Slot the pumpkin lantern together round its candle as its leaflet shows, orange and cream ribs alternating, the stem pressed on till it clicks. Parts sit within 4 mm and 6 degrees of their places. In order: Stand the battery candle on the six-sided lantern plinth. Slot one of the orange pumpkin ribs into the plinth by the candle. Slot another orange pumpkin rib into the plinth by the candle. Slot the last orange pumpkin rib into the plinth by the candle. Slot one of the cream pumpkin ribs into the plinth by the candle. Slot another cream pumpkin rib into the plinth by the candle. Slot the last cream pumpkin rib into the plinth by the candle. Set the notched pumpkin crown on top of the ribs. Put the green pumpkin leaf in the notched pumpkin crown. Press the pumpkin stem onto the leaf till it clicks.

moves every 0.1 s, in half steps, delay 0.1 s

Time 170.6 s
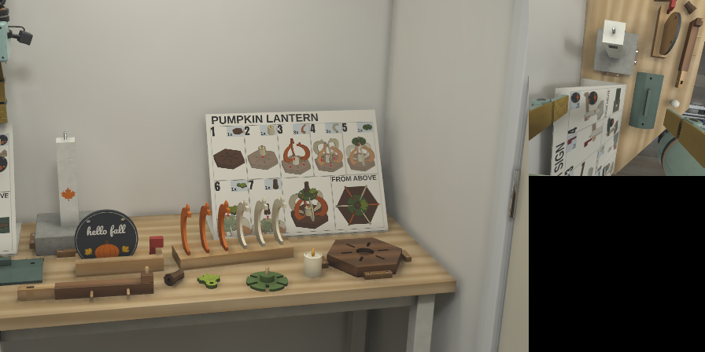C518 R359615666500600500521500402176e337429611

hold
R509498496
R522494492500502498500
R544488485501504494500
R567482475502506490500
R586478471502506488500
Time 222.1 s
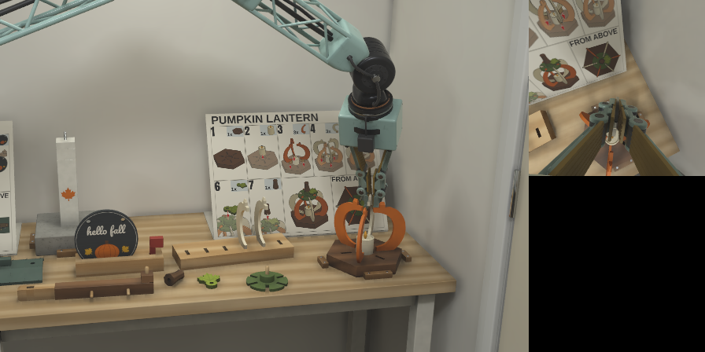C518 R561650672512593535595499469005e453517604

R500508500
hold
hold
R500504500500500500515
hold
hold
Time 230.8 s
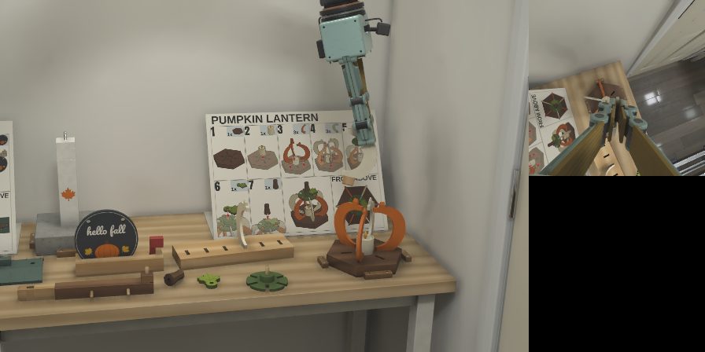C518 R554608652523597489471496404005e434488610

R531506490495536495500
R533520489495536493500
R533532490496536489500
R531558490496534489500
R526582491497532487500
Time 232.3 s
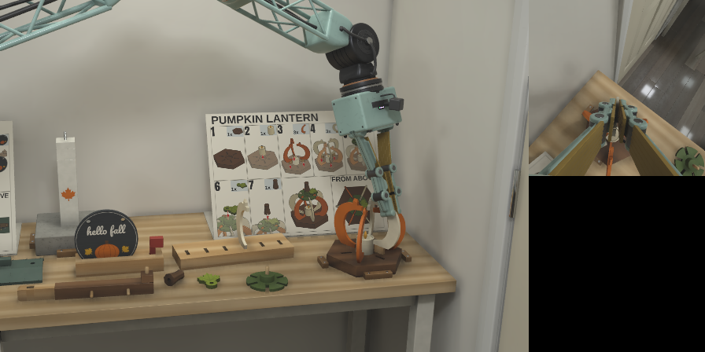C518 R566645648525593473426500432005e448523620

hold
R501504496
R501506494500502500500
R501508496
R498508498
R498512500
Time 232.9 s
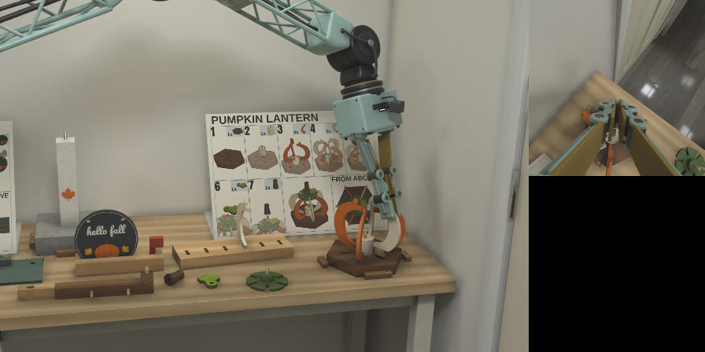C518 R567646647525593473426500433005e449524620

R500514500
R500516500
R500518500
R500516500
R500514500
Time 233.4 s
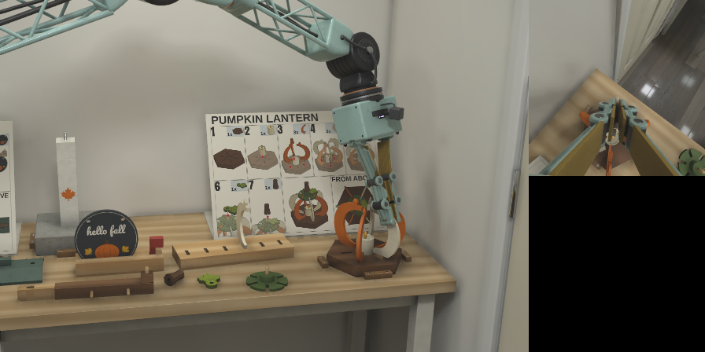C518 R566650647525593472426500433005e449526620

R500508500
hold
hold
R500504500500500500515
hold
hold
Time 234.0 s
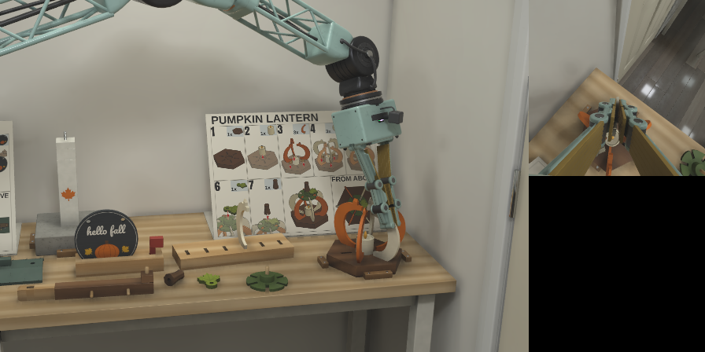C518 R566652647525593472426500433008e449527620

R500500500
hold
hold
hold
hold
R497486504
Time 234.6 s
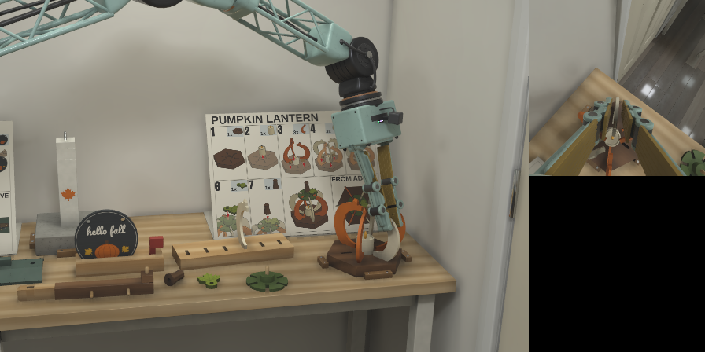C518 R566652647525593472426500433021e449527620

R492470511
R480444518
R466432526500502500500
R445428529500506500500
R428438534502510498500
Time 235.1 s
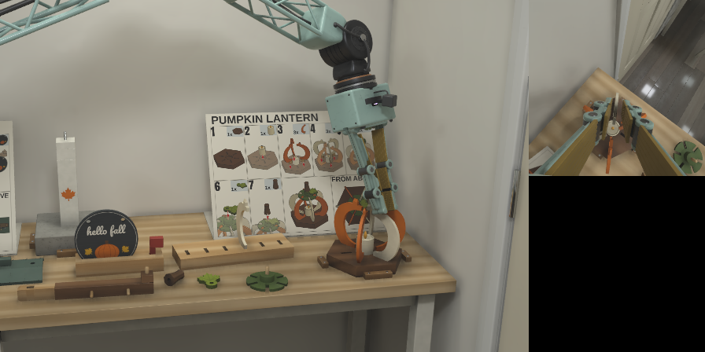C518 R562642651526593473426501433021e445517621

R413456533503512496500
R403468533505514497500
R402482530505514495500
R400492528505514495500
R398500528504516499500
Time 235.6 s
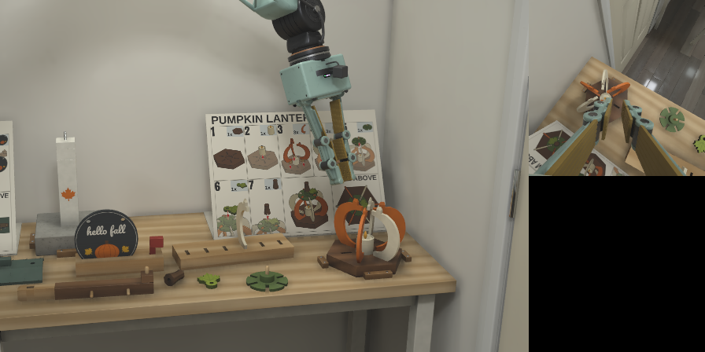C518 R539631659529592474420509441021e429493625

R399506526504518503500
R397510525500520508500
R397510523497520514500
R399514526496522518500
R401516522494522517500
